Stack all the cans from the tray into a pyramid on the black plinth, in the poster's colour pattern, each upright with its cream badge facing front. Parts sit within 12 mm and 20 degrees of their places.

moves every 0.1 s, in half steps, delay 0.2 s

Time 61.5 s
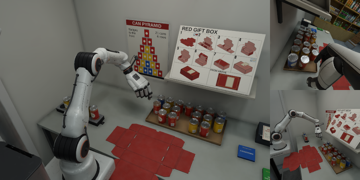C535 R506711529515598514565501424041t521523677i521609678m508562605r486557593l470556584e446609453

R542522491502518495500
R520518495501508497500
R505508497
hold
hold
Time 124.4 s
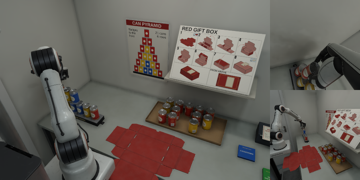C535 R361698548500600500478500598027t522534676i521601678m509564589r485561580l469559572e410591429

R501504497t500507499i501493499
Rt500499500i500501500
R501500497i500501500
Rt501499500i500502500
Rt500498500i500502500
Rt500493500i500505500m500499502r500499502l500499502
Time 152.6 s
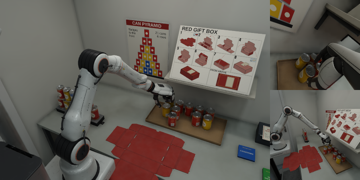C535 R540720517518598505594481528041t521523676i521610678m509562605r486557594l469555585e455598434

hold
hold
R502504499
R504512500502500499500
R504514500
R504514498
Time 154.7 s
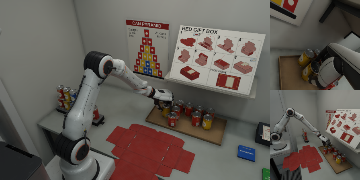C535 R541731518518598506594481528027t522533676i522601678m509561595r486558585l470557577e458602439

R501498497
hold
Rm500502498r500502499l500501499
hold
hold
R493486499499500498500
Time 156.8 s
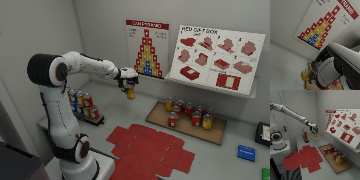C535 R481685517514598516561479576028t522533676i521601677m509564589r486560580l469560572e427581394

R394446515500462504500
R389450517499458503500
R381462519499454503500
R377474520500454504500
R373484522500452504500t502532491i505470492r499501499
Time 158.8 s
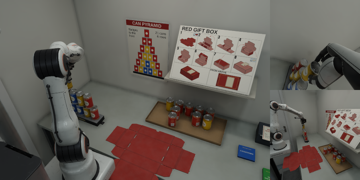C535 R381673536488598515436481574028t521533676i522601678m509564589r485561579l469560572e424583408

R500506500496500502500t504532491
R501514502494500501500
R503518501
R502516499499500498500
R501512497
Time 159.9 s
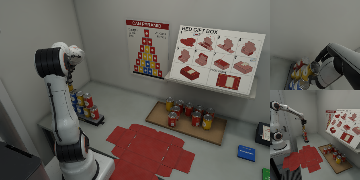C535 R381678537489599513436483575031t521531676i522603678m509564589r485561579l469560572e424583412

Rt500493500i500505500m500499503r500499502l500499502
Rt500491500i500507500m500499508l500500504
Rt500495500i500504500m500497511r500497508l501498505
R503498496m500499510r500498506l502497508
R503492496m499500507l501498505
R501478497i499500500m499501505r500500503l500500504
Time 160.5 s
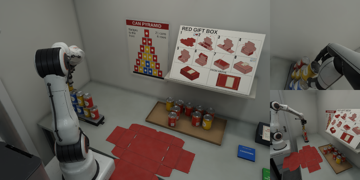C535 R381679537489599513436483575042t521523676i522610678m509561599r485558585l469558577e424584412

R502464499r500500503l500500502
R504456498r500500503l501500502
R514456496r500500503
R539466493r500500503l501499501
R568478490l500499501
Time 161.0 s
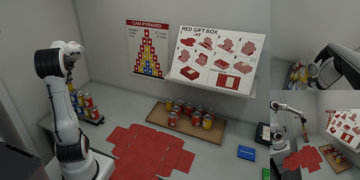C535 R382671537488598513436483575042t521523676i521610678m508562605r486558590l469557583e424583410

R599492484r500499502l500499501
R619502479498504501500
R628510475496512502500r500500501l501500501
R628518471495518503500
R628522466493522503500
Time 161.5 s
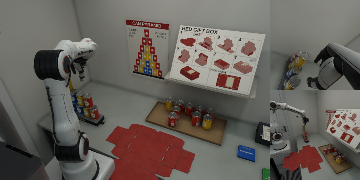C535 R405668533488598514438482576042t521523676i521610678m508562605r486557594l469555584e427582405

R626524463491524504500
R624526459491528504500
R623528455493530503500
R624530453493532503500
R622532449491532504500
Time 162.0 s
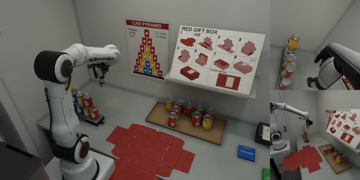C535 R436673525485598511455483588042t521523676i521610678m508562605r486557594l470556585e430582401

R618532446492534506500
R618532445492536506500
R616534441492536506500
R615536439494536507500
R615536439494536507500
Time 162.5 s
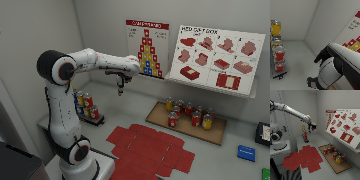C535 R471682510481598511489487598042t521523676i521610678m508562605r486557594l470556585e432582399

R616536441494538507500
R618536445497538508500
R619538448497538508500
R621538452497538508500
R619538457497538508500
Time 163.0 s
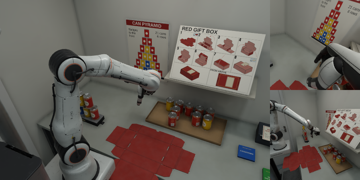C535 R502692495476596516524490597042t521523676i521610678m508562605r486557594l470556585e440583401

R621538461499538507500
R622538464501540506500
R622538469502540508500
R622536473503538507500
R625536479503538505500
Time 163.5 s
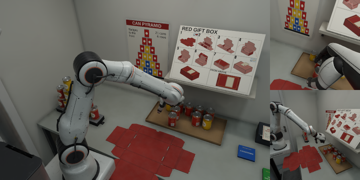C535 R532701485473593524554494584042t521523676i521610678m508562605r486557594l470556585e457588405

R627536484503540505500
R624536490504538505500
R624534495506538504500
R623532499506538504500
R622532505505536502500
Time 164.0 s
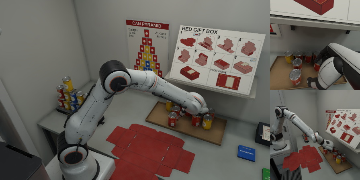C535 R569711481475589537581499559042t521523676i521610678m508562605r486557594l470556585e477599407

R613528509504534500500
R592522512506528499500
R562514510505520497500
R534508506503514496500
hold
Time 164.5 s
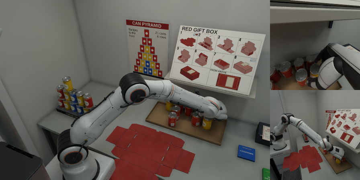C535 R597718483481586547593501536042t521523676i521610678m508562605r486557594l470556585e493615411

R501498502
hold
hold
hold
hold
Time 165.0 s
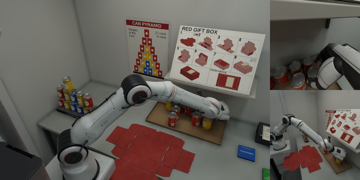C535 R602719484485586549595500530042t521523676i521610678m508562605r486557594l470556585e495618412

R496496500
hold
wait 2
R497510499
R496520497
R495528498
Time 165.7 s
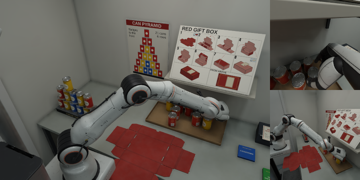C535 R602719484485586549595499530042t521523676i521610678m508562605r486557594l470556585e495617412

R497526499t500504500i500498500
R497528499t500509500i500492500
R497526499t500511500i500488500
R497516499t500503500i500497500r500500499
R497504499499500498500t501511498i501489498m500500497r500500497l500500497
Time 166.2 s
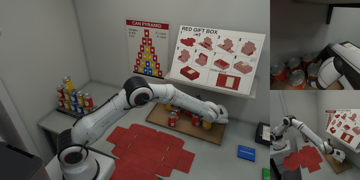C535 R602726484485586549595500530039t521525676i521609678m508562605r486557594l470556585e497621412

Rt502523495i503478495m501500495r500500496l501500496
Rt502531492i504470492r500500496
Rm500500495r500500496l501501496
Rt502532491i503469491m500500496r500500496
R497496499t502531491m500500496r500501496l501501497
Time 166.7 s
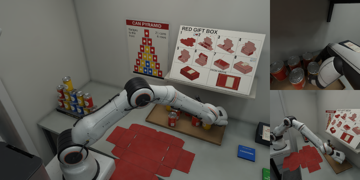C535 R602730484485586549595499530027t522533676i522601678m509562600r486557590l470556581e498622413

Rm500500496r500501496l500501497
R497494499m500500496r500501496l500501497
R496482497m500500496r500501496l500501497
R495468494500498500500m500501496r500501496l500501497
R484448481500496500500
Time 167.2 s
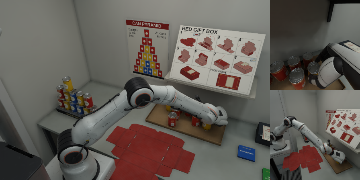C535 R602729484485586549595499530027t522534676i520601677m509562594r486558584l470558576e497622413

R469438466500494500500m500502498r499502498l500501498
R446444457500492500500
R426458455501490502500
R406464469501488502500
R394458486499486503500
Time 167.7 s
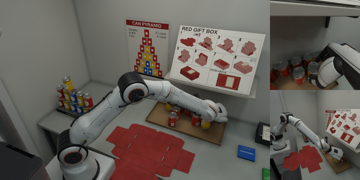C535 R595718477484586548594498534028t522534676i520601677m509564589r486560580l469559572e491612408

R385452510499484503500
R384452530499484503500
R386452540499484503500
R385450541500482504500
R385450541502482504500
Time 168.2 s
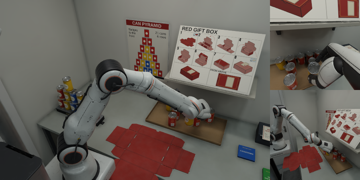C535 R567707476479586546590498544028t521534676i520601677m509564589r486560580l469559572e472595404

R384452539501484502500
R384454539501484502500
R384456539500484504500t501531491r500501499
R382456540500484504500
R382456540501484502500
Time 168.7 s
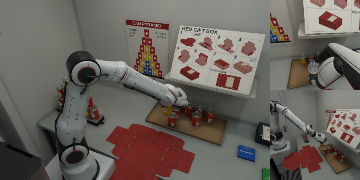C535 R536695487474586543583498555028t521534676i520601677m509564589r486560580l469559572e450585402

R384458539501486502500
R381458538501486502500
R381460538501484502500
R380462537500484504500
R380464537500486504500
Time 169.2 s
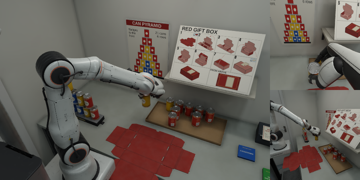C535 R504684497468586539576499565028t520534676i520601677m509564589r486561579l469559572e430581394

R382466536501486502500
R378466537501484502500
R378470537501486502500
R380472537501486502500
R378474536502486504500
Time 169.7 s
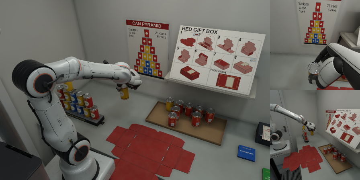C535 R475676506464586535569499573028t520534676i520601677m509564589r486561579l469559572e419582382

R375478535502486504500
R375482535501486502500
R375488535501486502500
R375494535502486504500
R375498535502486504500
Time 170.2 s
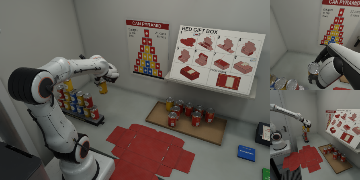C535 R438670517460586530558499581028t520534676i520601677m509564589r486561579l469559572e421582375

R376500532501486502500
R386500530501486502500
R403502524502488504500
R433502516502492504500
R460502508502494504500
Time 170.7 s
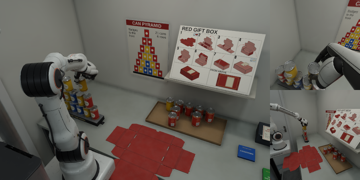C535 R406671526456587524548499588028t520534676i520601677m509564589r486561579l469559572e426581382

R481500502
hold
hold
R502496499
hold
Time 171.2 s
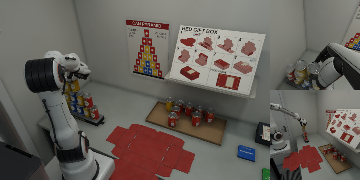C535 R395672528454586523544500590028t520534676i520601677m509564589r486561579l469559572e426581387

hold
R504498498
R505496497
hold
hold
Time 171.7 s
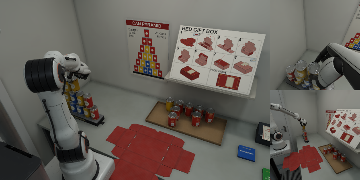C535 R395671528454586523544500590028t520534676i520601677m509564589r486561579l469559572e426581387

R502498499
hold
R500502500
R496510502
R495518503
R497520499
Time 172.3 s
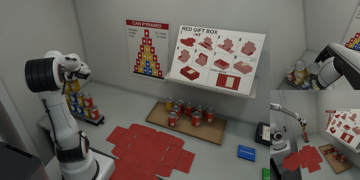C535 R395672529454586523544500590028t520534676i520601677m509564589r486561579l469559572e426581387

R501516497
R504510498
R502506499t501517496i503482496
R501504497t500502500i500498500
Rt500499500i500501500
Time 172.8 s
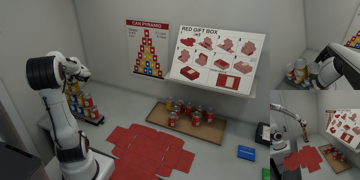C535 R395677529454586523544500590028t520534676i520602677m509564589r486561579l469559572e426581390

Rt500499500i500501500
Rt500498500i500501500
Rt500498500i500502500
R502500499t500491500i500507500m500498505r500498503l500499502
Rt501492500i501508500m500499508r500497509l501497508
Ri501504500m500499508r500499507l501498505
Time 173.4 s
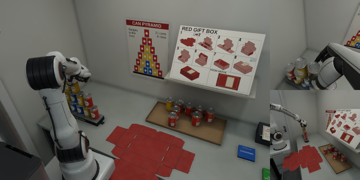C535 R394677529454586523544500590032t520531676i520605678m509564589r486561579l469559572e426581390

Ri501499500m500500509r500499504l502497505
R501492497m500499507r500500503l501498504
R501478497m500499506l501498504
R505466497r500500503
R514460496r500500503l500500502
